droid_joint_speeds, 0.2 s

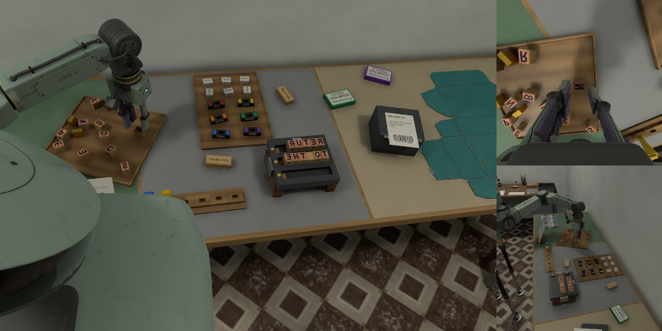R joints -48 101 83 103 -102 -94 -28, 718 -39 65, 0 0 -100, -47 -88 0, 31. Torso joints 607. Base. Camera -33 -188 865, 59 -12 -80, -11 -99 7

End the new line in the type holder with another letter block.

[0.00, -0.01, 0.01, 0.00, 0.01, 0.00, 0.00, 0.73, -0.001, 0.000, 0.000, 0.00]
